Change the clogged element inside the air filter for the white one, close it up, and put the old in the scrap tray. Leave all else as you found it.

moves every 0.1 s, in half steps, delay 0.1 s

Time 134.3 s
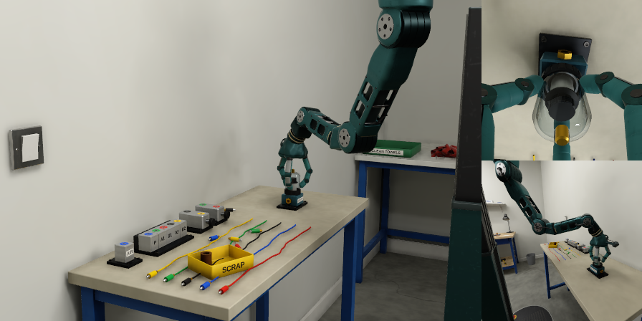C510 R541603738500600500562500421042t500470651i526515652m475514651e579552664

Rt500499500i500500501m500500501
Rt500499500i501501500m499500500
R498496501500504500500t500498500i502501500
R498478501500496500500t500498500i502501499m500500499
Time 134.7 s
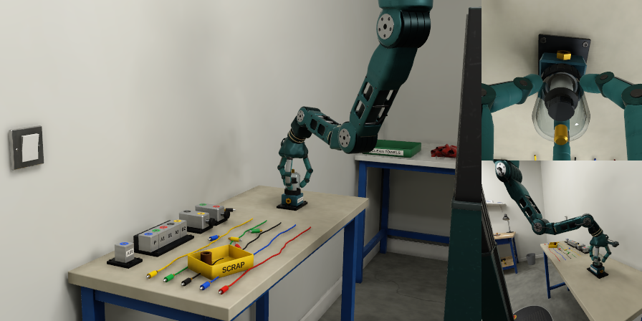C510 R541603738500600500560500420047t500468651i527516652m472516653e579552664

R500452500500488500500t500494500i506503500m496503499
R502426499500482500500t500488501i512507500m489507500
R503414496500478500500t500484501i515509500m483510500
R506422490504476500500t500481500i516509500m483510500
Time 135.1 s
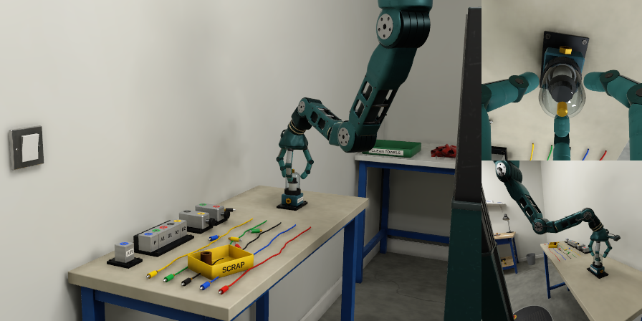C510 R541591738500600501568501427064t500459652i535520652m466520652e578551667

R509438482512476501500t500487500i512507500m488507500
R511456474520476503500i507504500
R514468470525478505500
R515474469528480506500
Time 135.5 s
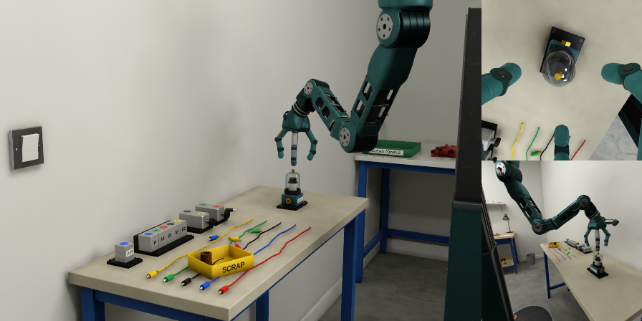C510 R543578734497599512580510441096t500444652i549528652m451528652e582554661

R515476469530480505500
R514478467528478506500
R516478467528478506500
R517478468528480506500
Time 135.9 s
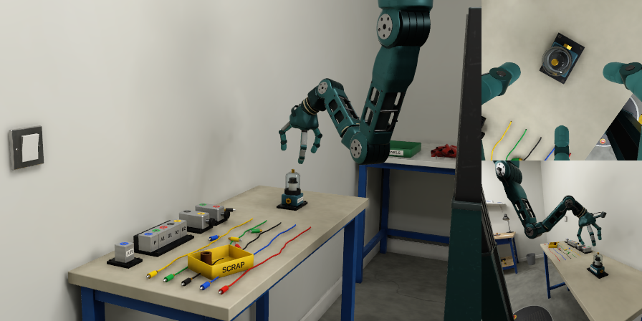C510 R546573728489594533587525458096t500444652i549528652m451528652e588560649

R517478468528480506500
R517478468528478506500
R515478469528478506500
R515478469528480506500
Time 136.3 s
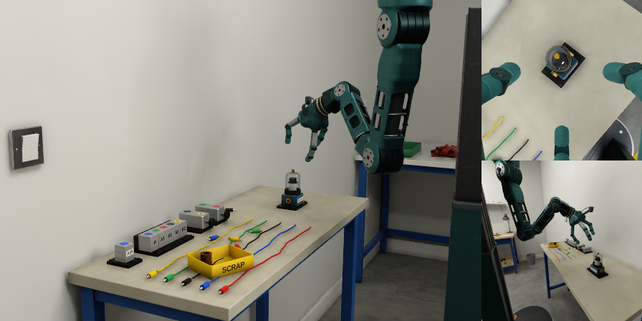C510 R549567721479584550591535479096t500444652i549528652m451528652e593563636

R515480472527482504500
R509488482517488502500
hold
hold
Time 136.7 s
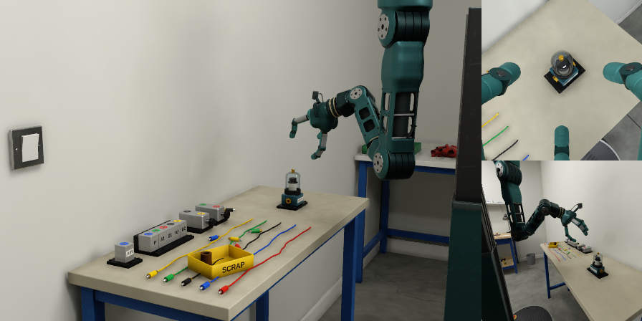C510 R552564717471575560592540495096t500444652i549528652m451528652e596564628

R499502503
hold
hold
hold
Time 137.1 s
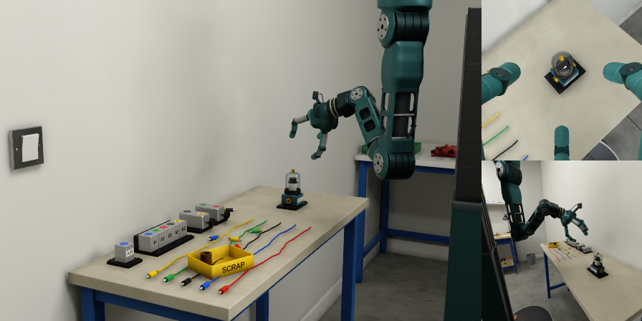C510 R552564717471575559592540495096t500444652i549528652m451528652e596564628

hold
R500502500
R500502500
hold
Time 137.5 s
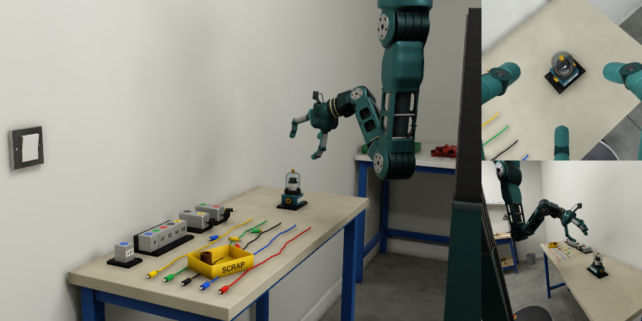C510 R552564717471575559592540495096t500444652i549528652m451528652e596564628

hold
hold
hold
hold
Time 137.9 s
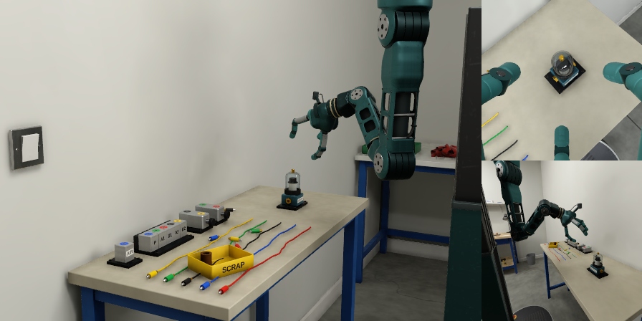C510 R552564717471575559592540495096t500444652i549528652m451528652e596564628

hold
hold
hold
hold
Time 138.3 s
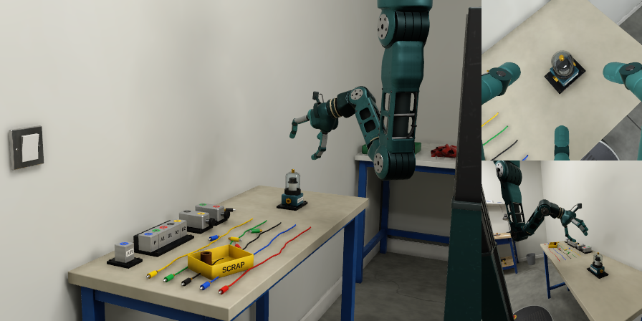C510 R552564717471575559592540495096t500444652i549528652m451528652e596564628

done
